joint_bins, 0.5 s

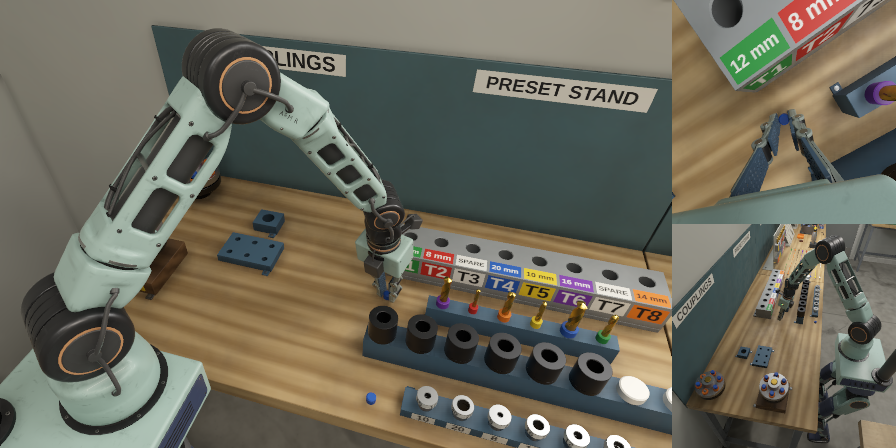R joints 35 40 -8 107 25 24 -43, 445 -331 25, 20 -6 -98, -32 -95 0, 17. Torso joints 405. Base. Camera -225 -414 797, 72 21 -66, 28 -96 -1

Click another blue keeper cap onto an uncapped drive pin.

110 120 123 134 126 130 143 0 128 128 128 128
